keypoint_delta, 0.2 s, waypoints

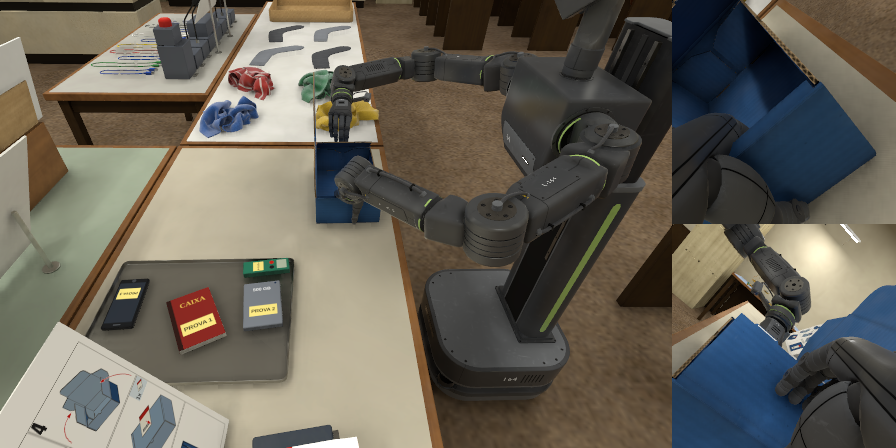R 29 540 1003, -2 87 -50, -4 -50 -87, 49, tips 12 8 105, 18 68 105, 3 71 105, -10 71 103, -23 73 92. L 50 629 762, 1 100 -4, 10 -4 -99, 5, tips 14 -29 104, 18 -45 103, 4 -47 104, -10 -48 102, -24 -49 91. Base. Camera 642, 1 65 76, 100 -1 0

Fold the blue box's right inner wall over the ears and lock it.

R499519489499503507499499498t500500500i500503501m500500500r500500500l500500500 L497518500508499503509499494t502481493i500505498m500501500r500501499l501500500 B500500500
